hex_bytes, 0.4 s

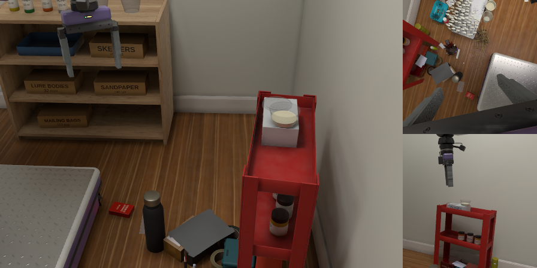R -274 486 1024, 4 99 -14, -90 -2 -43, 110. Camera 1256, 0 56 83, 100 1 0

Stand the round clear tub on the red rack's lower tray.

99045C79D96E9ED5D2000
